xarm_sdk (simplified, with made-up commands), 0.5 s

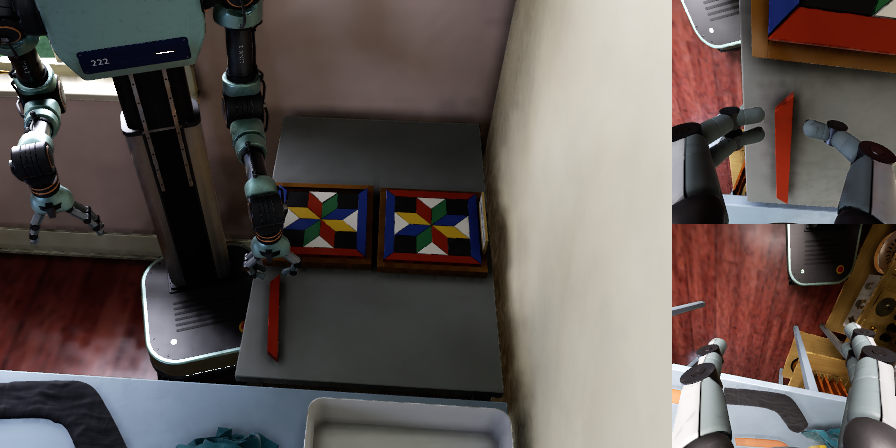R 262 -244 170, 0 0 -100, 0 100 0, 126, tips 0 -75 146, 12 74 147, -12 74 147. L 407 210 45, -1 0 -100, 25 97 0, 38, tips 0 28 129, 12 -27 131, -12 -27 131. Base. Camera 1434 125 1402, -64 15 -75, 24 97 -1
right.set_servo_cartesian([261.9, -244.2, 169.7, 180.0, -0.1, -180.0])
right.set_gripper_position(850)
right.move_thumb(0.0, -74.9, 145.6)
right.move_index(11.5, 73.6, 146.7)
right.move_middle(-11.5, 73.6, 146.7)
left.set_servo_cartesian([406.8, 209.6, 45.4, -179.9, -0.3, 165.8])
left.set_gripper_position(255)
left.move_thumb(0.0, 28.1, 129.3)
left.move_index(11.5, -26.7, 130.9)
left.move_middle(-11.5, -27.1, 130.9)
base.move(0.0, 0.0, 0.0)

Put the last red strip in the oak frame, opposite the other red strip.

right.set_servo_cartesian([262.2, -244.2, 169.6, 180.0, -0.1, -180.0])
left.set_servo_cartesian([498.1, 187.2, 33.2, -179.9, 0.1, 167.6])
left.set_gripper_position(256)
left.move_thumb(0.0, 28.5, 129.6)
left.move_index(11.5, -26.8, 130.8)
left.move_middle(-11.5, -27.0, 130.7)
base.move(-0.1, 0.1, 0.0)
